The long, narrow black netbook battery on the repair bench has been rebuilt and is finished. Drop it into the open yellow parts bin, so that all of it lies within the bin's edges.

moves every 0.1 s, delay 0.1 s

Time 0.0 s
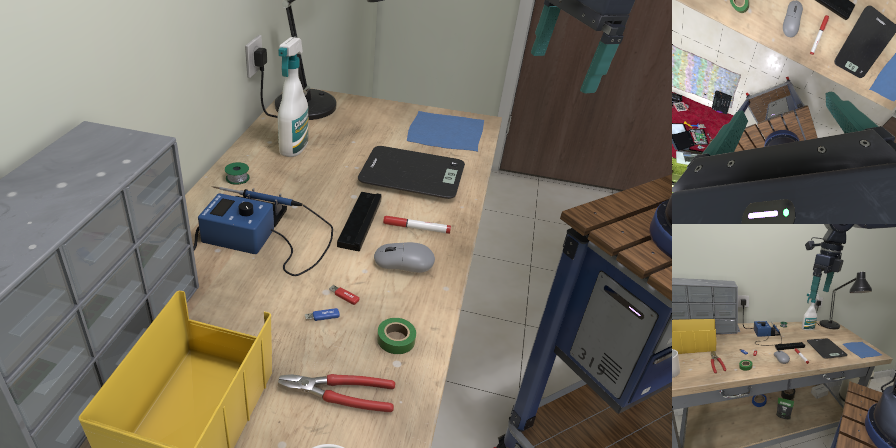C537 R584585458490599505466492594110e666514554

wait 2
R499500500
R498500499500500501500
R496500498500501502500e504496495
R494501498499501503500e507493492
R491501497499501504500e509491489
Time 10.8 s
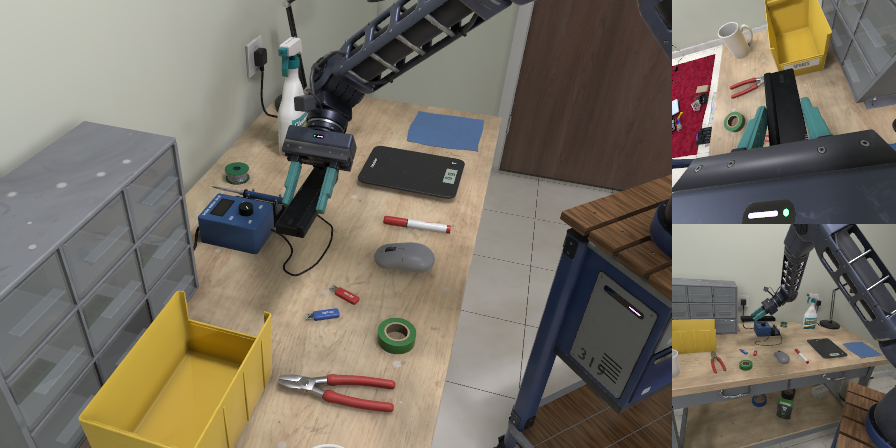C537 R489640444477559423404500529046e586529435

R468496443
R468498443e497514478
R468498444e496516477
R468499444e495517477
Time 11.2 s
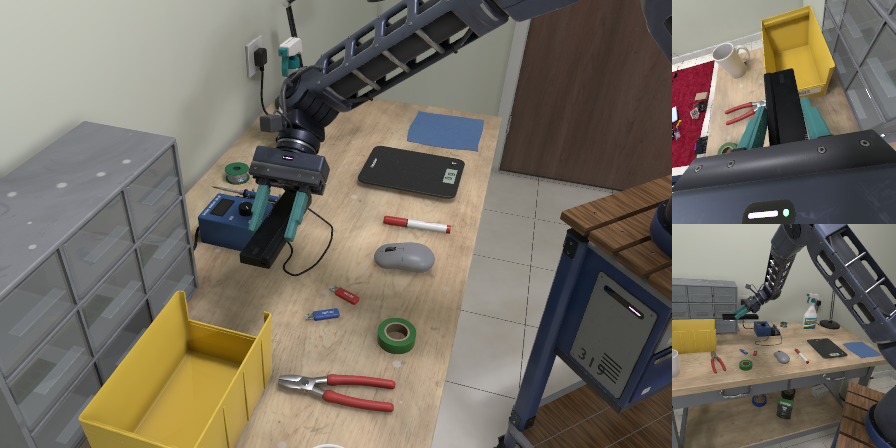C537 R478639424476559423405501530046e586533428

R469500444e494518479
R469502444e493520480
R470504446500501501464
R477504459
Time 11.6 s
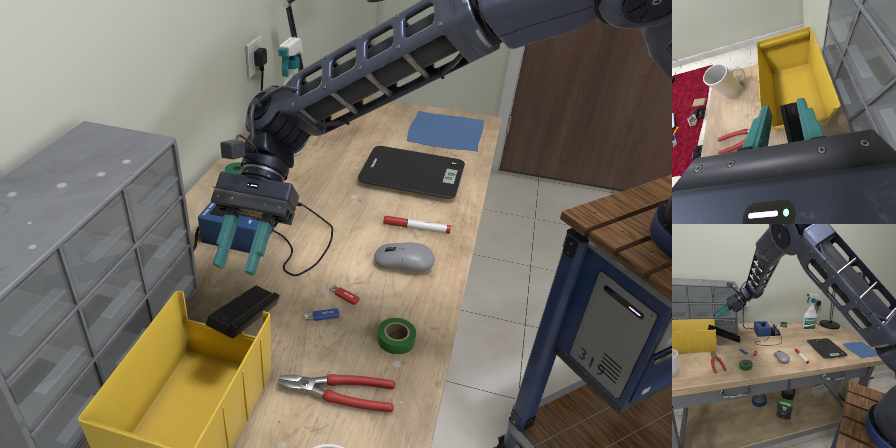C537 R467639404477559423405501530036e584539420

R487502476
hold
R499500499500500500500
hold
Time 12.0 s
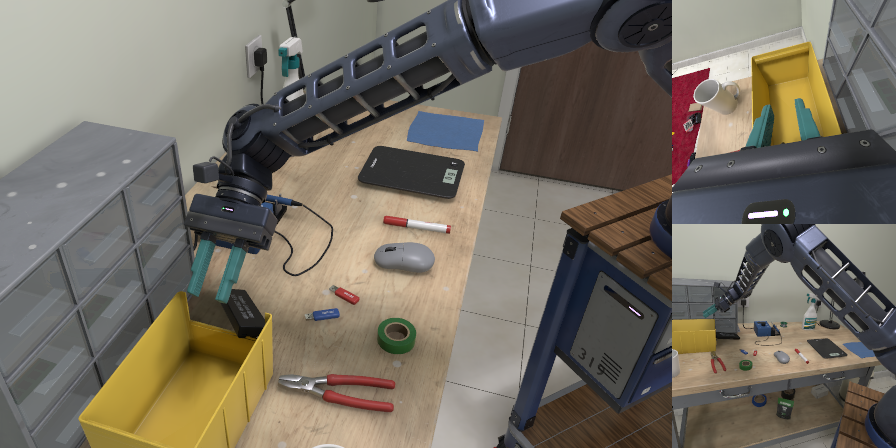C537 R461639393475559423405500531020e582543416

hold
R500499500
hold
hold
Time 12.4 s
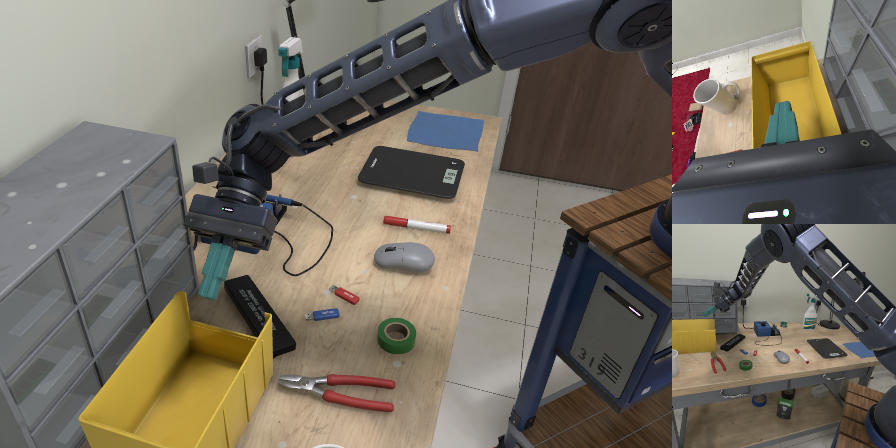C537 R461640394476559423405500530000e582543416

hold
R504500510500496500540
R508500521500492500540
R512501534499487500540
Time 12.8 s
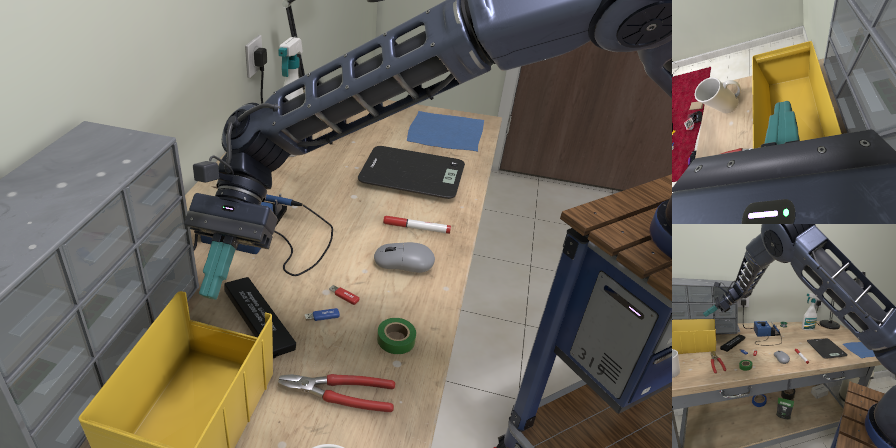C537 R461639395477559422404500528000e582543417

R516503540499483500540
R518507546500481500540
R519510546500480500540
R518516544501480500540
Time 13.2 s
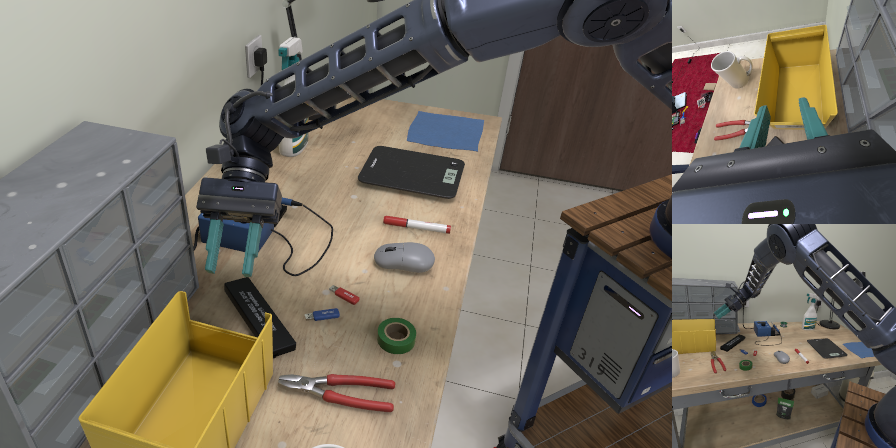C537 R467641409493559419400500509051e577545424

R518523540501480500520
R516531531502482500500
R514535522502484500500e481528506
R510533512502488500500e485525500
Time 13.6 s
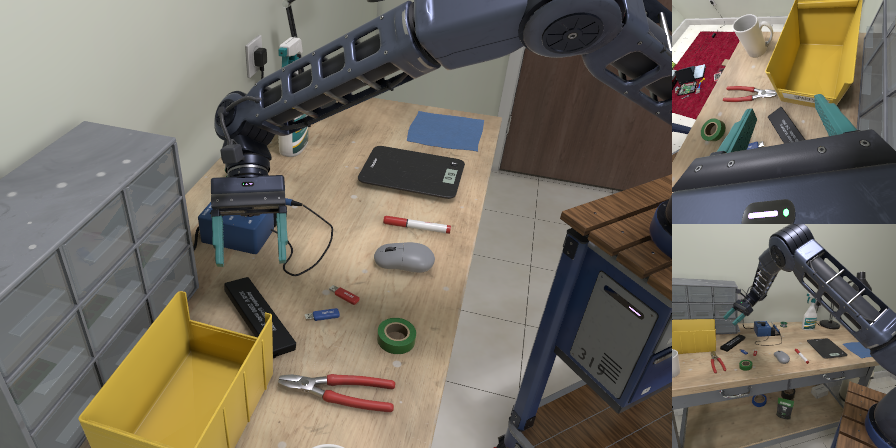C537 R473649422511560421401500486082e570551431

R506529505502492500500
R503519502
R502511500501498500500
R501505500
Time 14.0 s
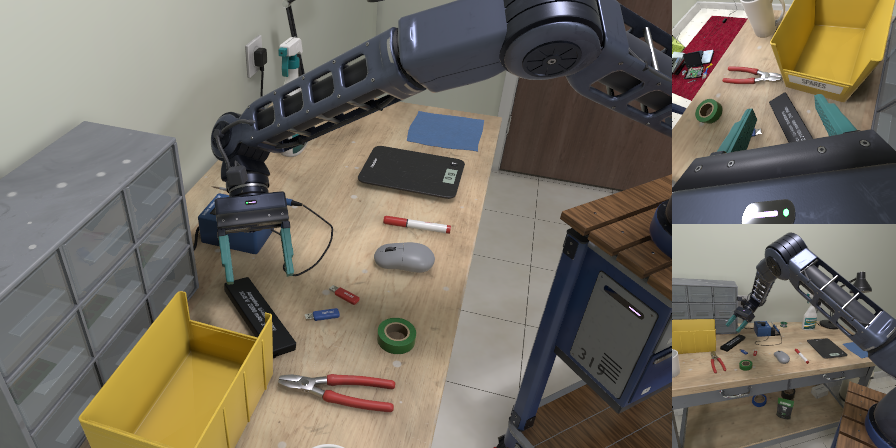C537 R475659424518561423403500477082e565558431

hold
hold
hold
R501513499
R501526498501500500500
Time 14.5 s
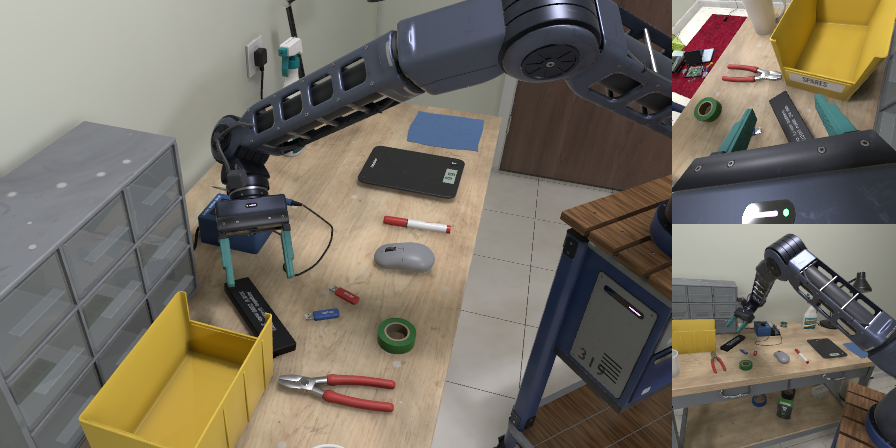C537 R475660424518562423403500477082e565559431

R501538496
R501539495
R501537495
R501531495e493520494
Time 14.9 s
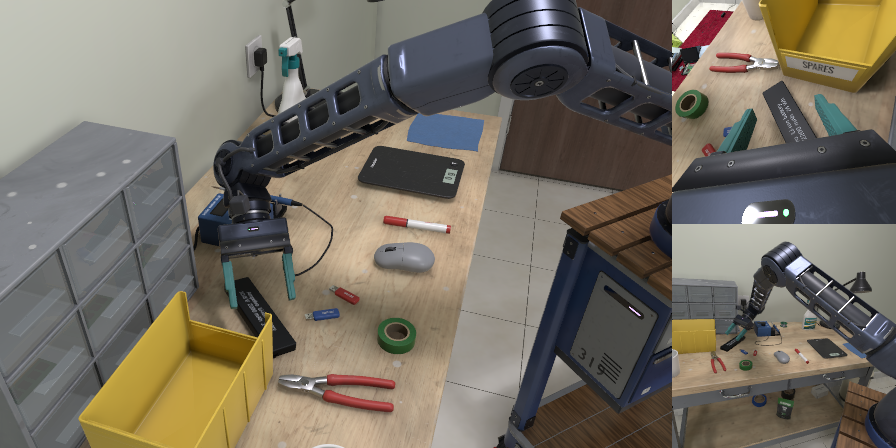C537 R475672423519562424403500476082e562565430

R500525496501500500500
R501518496
R501511498
hold
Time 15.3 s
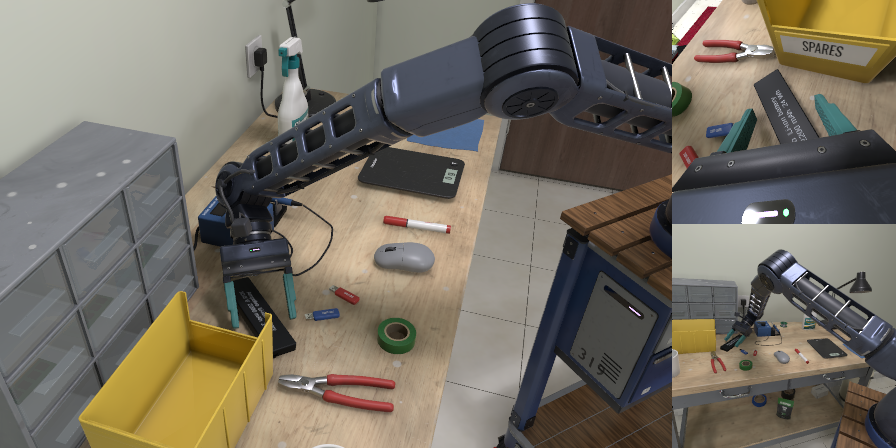C537 R476680421519563424403501476082e560571429

hold
R500499500500500500460
R500499500500500500460
R500499500500500500460
R500500500500500500460
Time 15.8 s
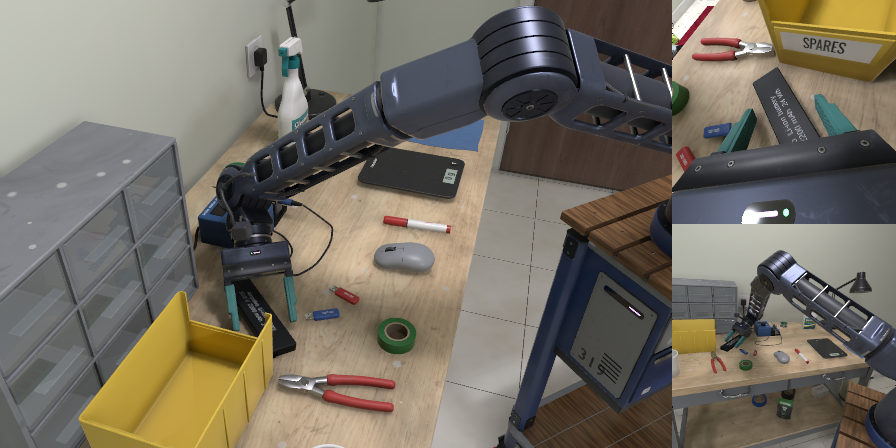C537 R476681421519563424403501476076e560572428

R500500500500500500460
R500500500500500500490
R500499500500500500490
R500499500500500500490
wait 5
R501489502
R502477504
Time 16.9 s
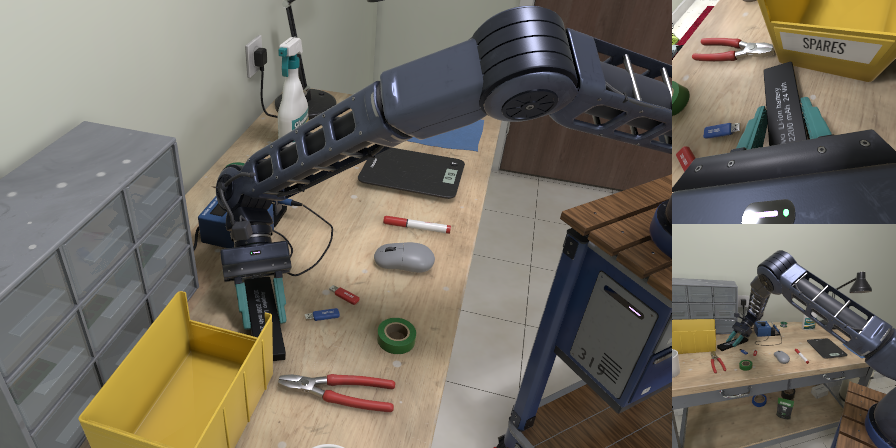C537 R476681421519563425403501476047e560572428

R503461508
R504451510
R505442511
R505439511e518464504
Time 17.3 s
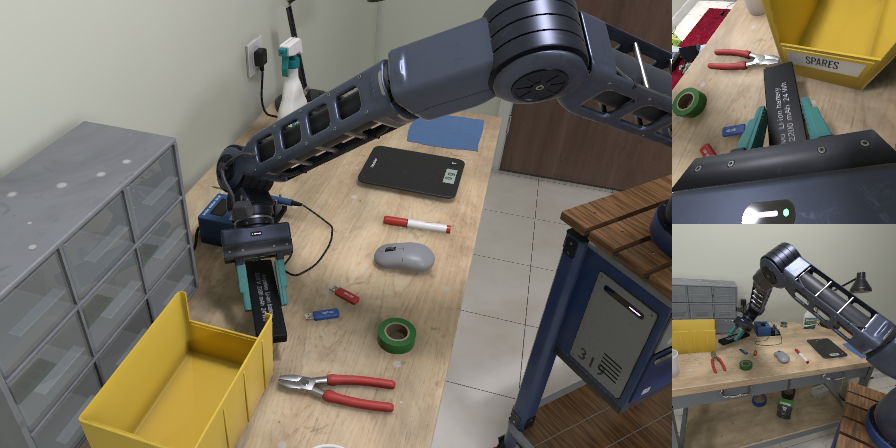C537 R476670424518563425403501477047e563564430

R505437511e519465504
R504437509500501500500e520466504
R500438500499504500500
R494442489499508500500
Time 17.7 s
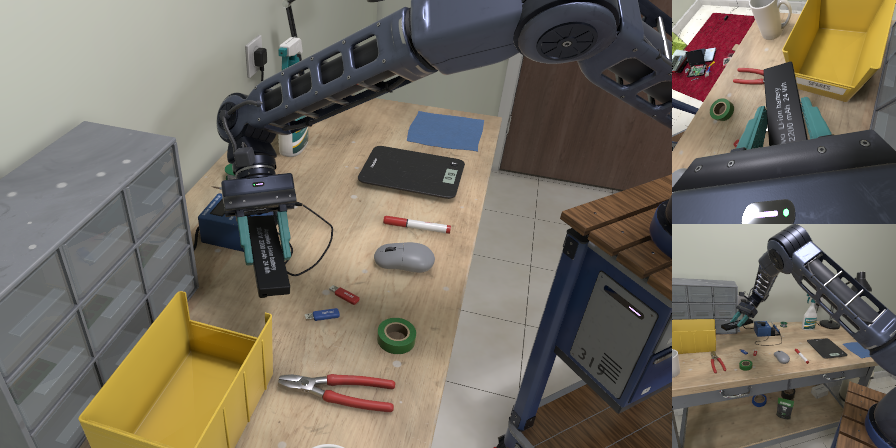C537 R478649427518563424403500477047e570551431

R484458470498513500500
R477475455498517500500
R472490444498520500500
R471496441498522501500e514498472
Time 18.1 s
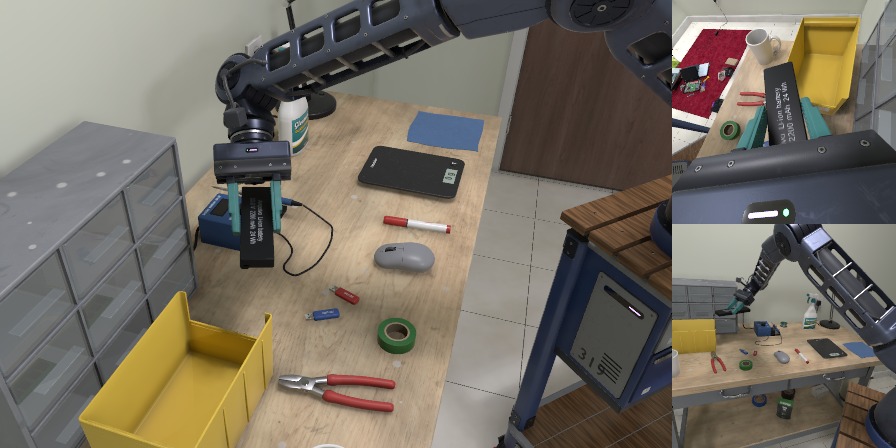C537 R474633419508562422401500490047e576542430

R471502442499521501500
R472508445499520501500
R475514451500518500500
R479518458500515500500
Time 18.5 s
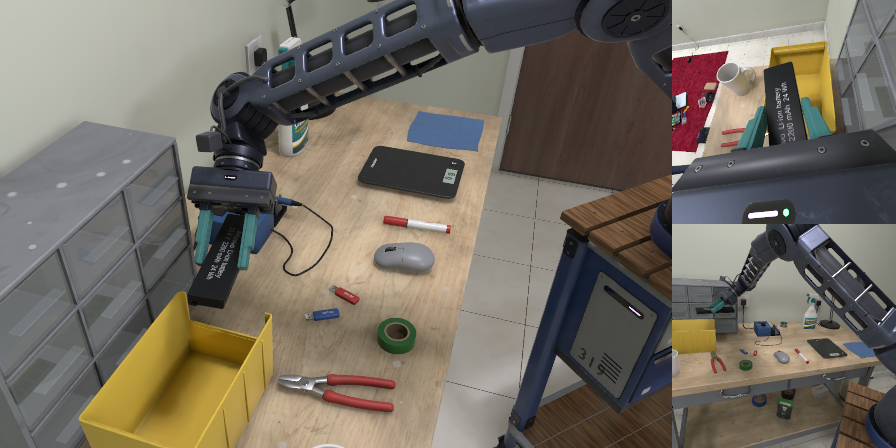C537 R464633399489561421401500514047e581543420

R484520468500511500500
R488519477500508501500
R493513487
hold
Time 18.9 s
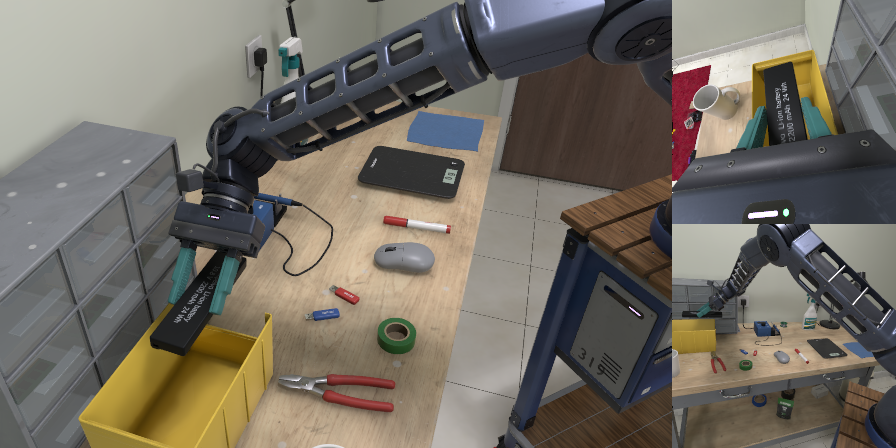C537 R458639387477560424404500529047e581547414

hold
hold
R499509494501500499500
R496518487
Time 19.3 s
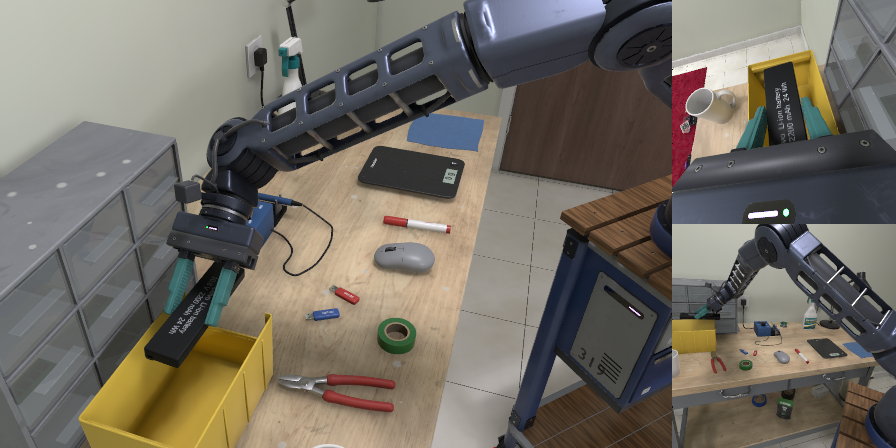C537 R457641385475560424405499531047e581547413

R494530479502501499500
R493535477
R493541477502501499500e490530485
R493544481e488532486
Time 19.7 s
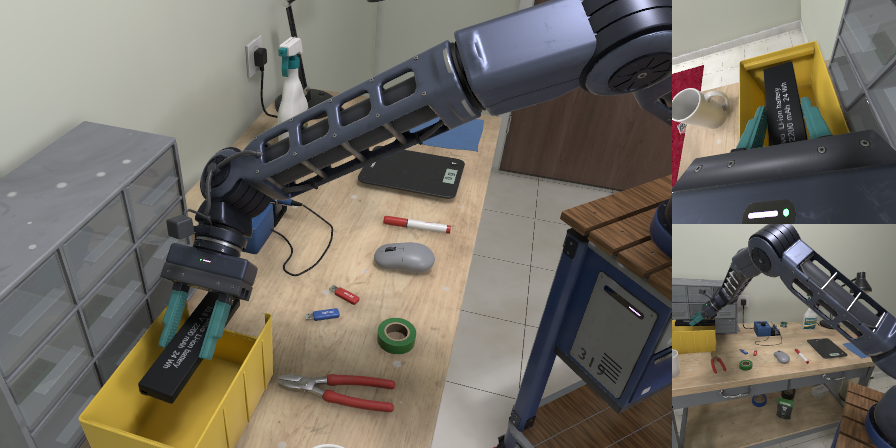C537 R455651378476562426405500531047e579553409

R495544484
R497542488
R498537491
R498534494
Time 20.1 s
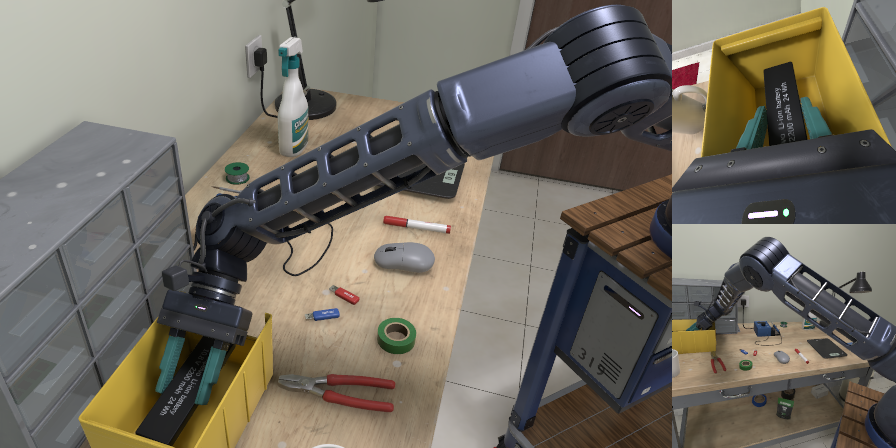C537 R453667373476563426405500531047e575564405

R499529497
R499524498
R500518499
R500515499
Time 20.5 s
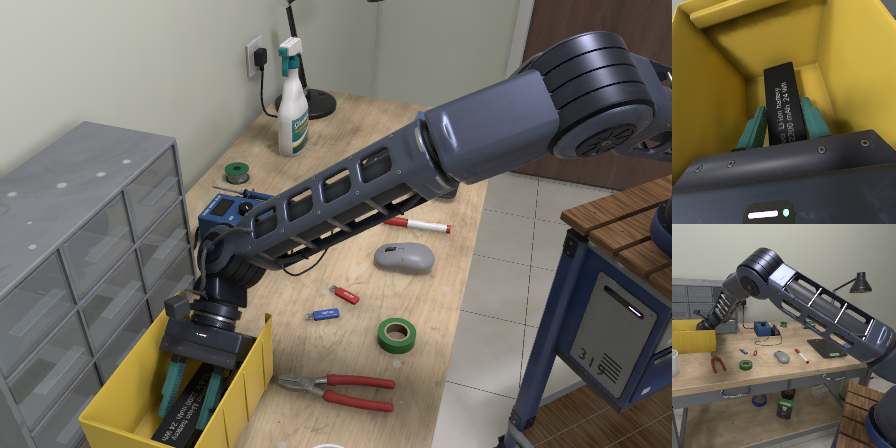C537 R453677371476563426405500531047e572571405

hold
R500504500
hold
hold
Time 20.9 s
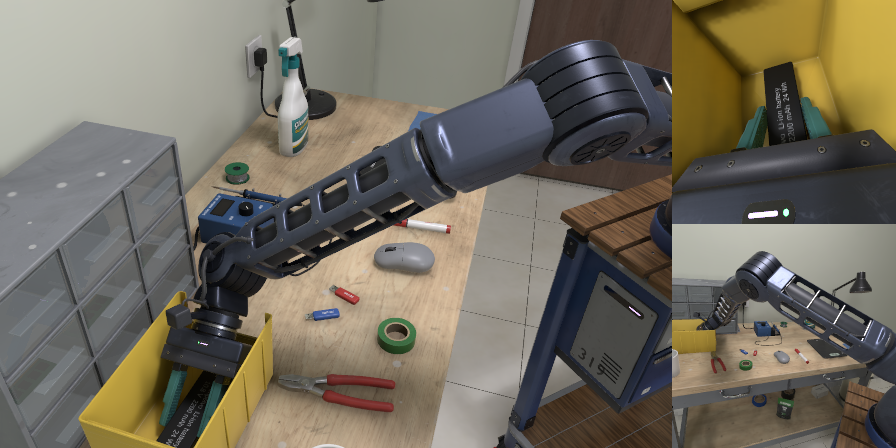C537 R453680371476563426405500532047e571573405

R500499500500500500520
hold
hold
hold
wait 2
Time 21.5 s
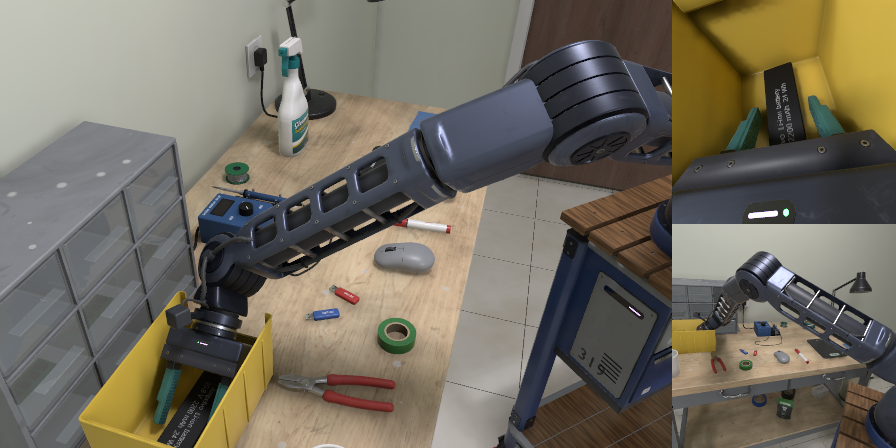C537 R453680371476563426405500532067e571573405

R500494500
R501483501
R501467501
R501453502
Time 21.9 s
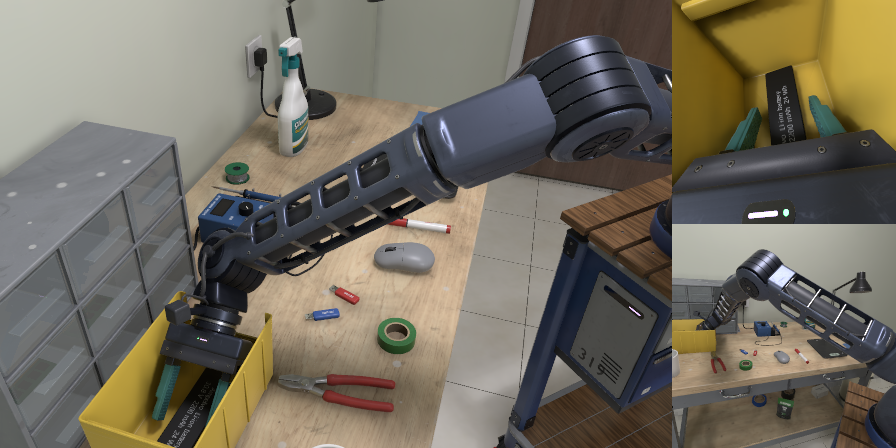C537 R453677371476563426405500532067e571572405

R501443503
R502438506e517466504
R504437511499500500540e517465506
R506439516498500501540
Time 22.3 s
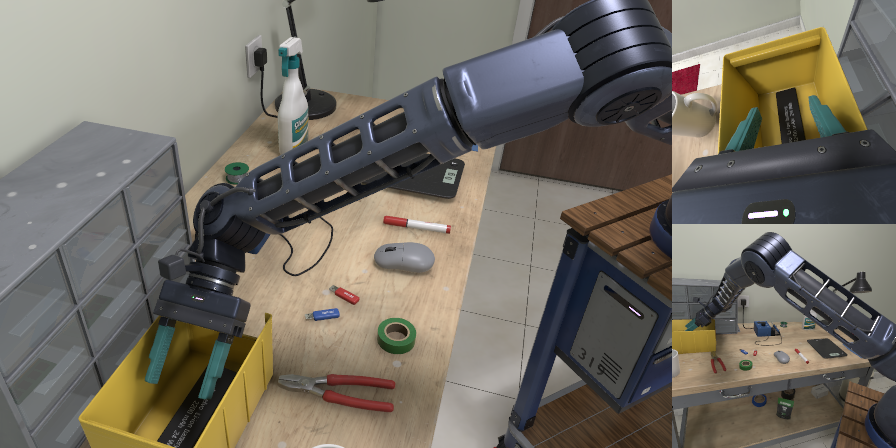C537 R453657373476563426405500532067e576561406

R507443520497500501540
R508448522496499501540
R507457521496499501529
R506464518
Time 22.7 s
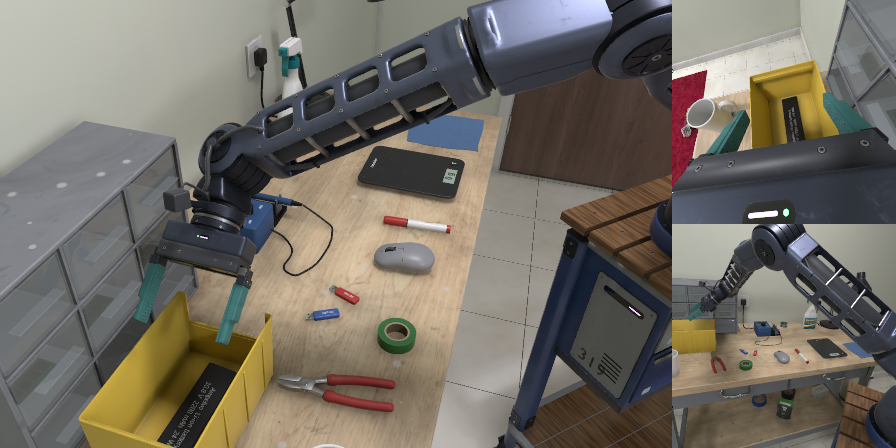C537 R455638380475560424405500531110e582549410

R504475513498500501500
hold
R501495503
hold
